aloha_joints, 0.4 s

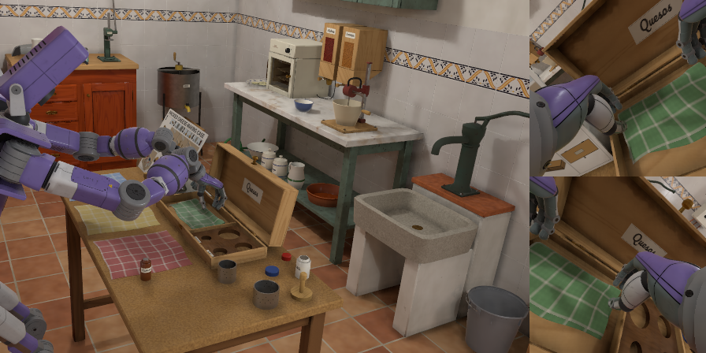R joints 91 17 -54 70 32 -75 39, 686 -82 88, 1 0 -100, 100 2 1, 27, tips 15 26 125, 21 67 125, 4 69 126, -13 68 122. L joints 89 19 -53 72 30 -76 41, 683 94 88, 1 0 -100, -100 -2 -1, 26, tips 15 -27 125, 21 -68 125, 4 -68 126, -13 -68 122. Torso joints 411. Base. Camera -63 -1680 877, 48 80 -35, 87 -49 8
[1.560, 0.325, -0.922, 1.262, 0.530, -1.329, 0.716, 0.27, 0.015, -0.027, 0.125, 0.021, -0.068, 0.125, 0.004, -0.068, 0.126, -0.013, -0.068, 0.122, 1.583, 0.304, -0.950, 1.226, 0.561, -1.300, 0.689, 0.28, 0.015, 0.026, 0.125, 0.021, 0.067, 0.125, 0.004, 0.069, 0.126, -0.013, 0.068, 0.122, 0.411, 0.000, 0.000, 0.000]

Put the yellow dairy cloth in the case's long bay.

[1.513, 0.400, -0.902, 1.505, 0.533, -1.471, 0.791, 0.27, 0.015, -0.027, 0.125, 0.021, -0.068, 0.125, 0.004, -0.068, 0.126, -0.013, -0.068, 0.122, 1.538, 0.387, -0.929, 1.475, 0.564, -1.443, 0.767, 0.27, 0.015, 0.026, 0.125, 0.021, 0.067, 0.125, 0.004, 0.067, 0.125, -0.012, 0.068, 0.122, 0.411, 0.000, 0.000, 0.000]
